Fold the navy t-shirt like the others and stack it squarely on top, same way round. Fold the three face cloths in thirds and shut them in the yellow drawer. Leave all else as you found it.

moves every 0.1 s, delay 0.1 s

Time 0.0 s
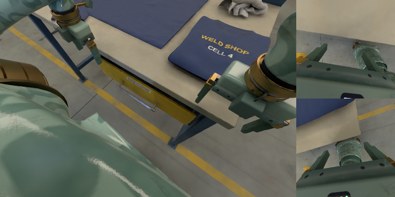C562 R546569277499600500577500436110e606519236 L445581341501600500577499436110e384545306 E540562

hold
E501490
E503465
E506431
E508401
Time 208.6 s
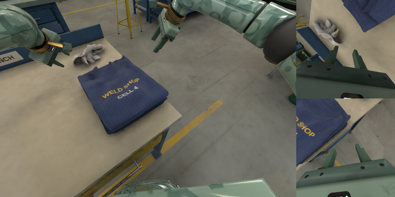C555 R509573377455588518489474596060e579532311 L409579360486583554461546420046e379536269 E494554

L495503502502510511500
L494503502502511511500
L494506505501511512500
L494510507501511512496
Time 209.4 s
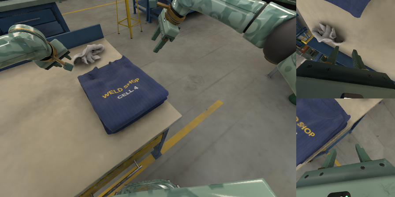C555 R509573377455588518489474596060e579532311 L405585365479575563426530440042e379540269 E494554

L495511509502511512500e501503501
L495511509502511512500
L495510509502511511500
L494511509502511511497
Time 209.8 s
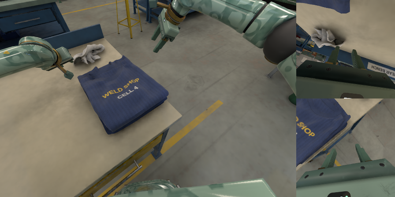C555 R509573377455588518489474596060e579532311 L402591370476568569412515455039e380543270 E494554

L495511509502511512500
L495511508502510511500
L497506505501506507500
hold
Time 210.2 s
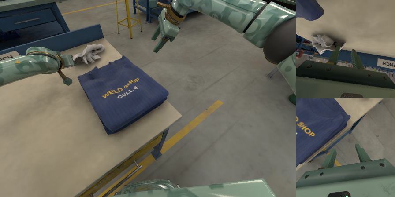C555 R509573377455588518489474596060e579532311 L399596374476562575405501469036e381545270 E494554

hold
hold
hold
L500500500500501500500
L500502501501502500500
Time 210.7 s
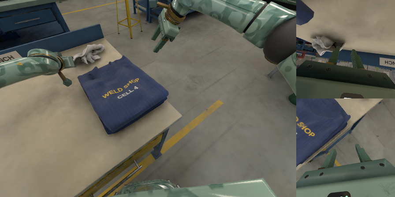C555 R509573377455588518489474596060e579532311 L399596375476562575405500470036e381545270 E494554

L500504502501502500500
L499504503501502500500
L500503503501503500500
L500503503500503500500
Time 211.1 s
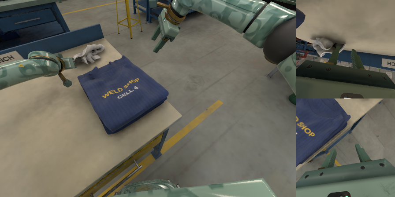C555 R509573377455588518489474596060e579532311 L399598376479561577403500474036e381546270 E494554

L499503503500503500500
L499503503501502500500
L499504503501502500497
L500504503501503500497
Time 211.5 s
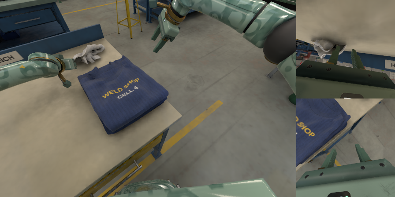C555 R509573377455588518489474596060e579532311 L399599378482560578403500477033e382547271 E494554

L500503503501503500500
L500503503
L499503503500502500500
L499504503501503500500
